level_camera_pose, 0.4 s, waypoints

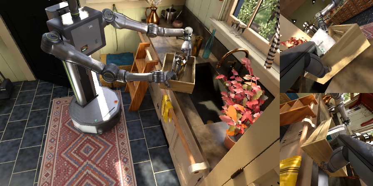R 247 933 984, 50 87 5, 19 -17 97, 36, tips 18 29 148, 25 83 149, 5 83 149, -15 84 145, -33 86 130. L 408 931 1307, 7 93 -36, 33 31 89, 5, tips 19 -37 148, 20 -61 148, 5 -60 148, -15 -60 145, -33 -62 131. Camera 1798, 1 73 69, 100 -1 0
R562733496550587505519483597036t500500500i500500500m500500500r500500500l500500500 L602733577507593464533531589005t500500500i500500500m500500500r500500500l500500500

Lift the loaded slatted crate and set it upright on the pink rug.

R562733496550587505519483597034t500502500i500499500m500498500r500498500l500498500 L602733578507593464532532589000t500473490i503518492m501507496r501504498l501504499
